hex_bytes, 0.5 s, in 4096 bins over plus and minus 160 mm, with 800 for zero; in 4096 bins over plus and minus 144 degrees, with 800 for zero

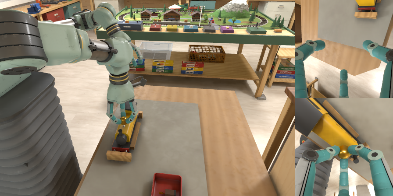R -89 448 553, 0 100 0, 11 0 -99, 19, tips 0 -18 146, 15 8 146, -14 9 147. L -71 369 830, 46 83 -31, -82 27 -50, 83, tips 0 50 147, 42 -25 146, -43 -25 146. Base. Camera 574, -1 55 84, 100 1 0

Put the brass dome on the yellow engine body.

8038068478037FF800F8C80080080080080080080080080080080080080080080069F800800800800800800800800800800800800
